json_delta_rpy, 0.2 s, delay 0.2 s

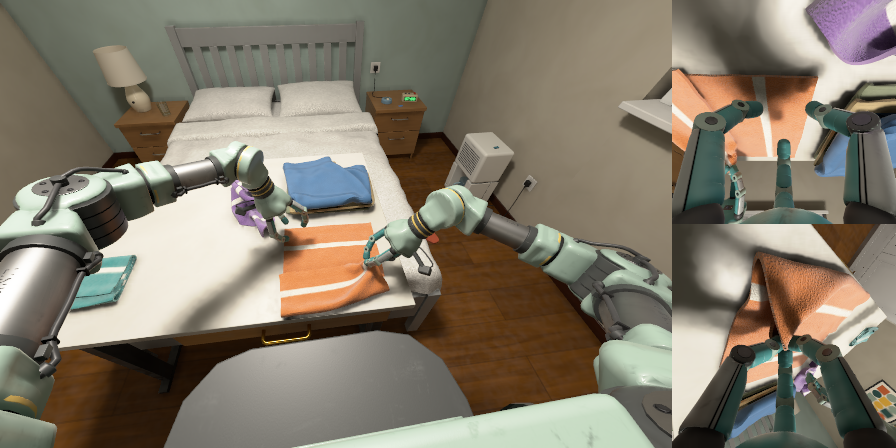R 456 -154 885, 6 61 -79, 7 78 62, 1, tips 0 -6 148, 8 6 148, -7 6 147. L 592 50 891, 0 -31 -95, 87 47 -15, 56, tips 0 36 146, 31 -18 147, -31 -18 146. Base. Head -8 48. Camera 105 -12 1434, 66 -9 -75, -14 -99 0

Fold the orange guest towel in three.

{"right": {"position": {"x": 0.2, "y": -0.7, "z": 6.7}, "grip": 0.29}}
